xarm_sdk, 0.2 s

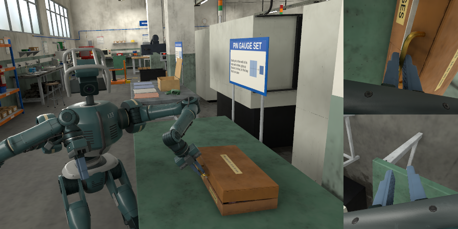R 452 -182 205, 43 1 -90, -90 0 -43, 22. L 496 302 81, 25 53 -81, 36 73 58, 8. Base. Camera 1327 -395 634, -80 54 -26, 57 82 -5
right.set_servo_cartesian([452.3, -181.5, 204.7, -154.4, 0.4, -89.7])
right.set_gripper_position(168)
left.set_servo_cartesian([495.7, 301.6, 80.8, 144.4, -0.4, 154.3])
left.set_gripper_position(60)
base.move(0.0, 0.0, 0.0)

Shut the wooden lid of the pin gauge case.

right.set_servo_cartesian([453.0, -181.1, 204.4, -154.4, 0.4, -89.7])
left.set_servo_cartesian([498.7, 304.8, 77.8, 144.0, -0.4, 154.1])
left.set_gripper_position(40)
base.move(-0.1, 0.0, 0.0)
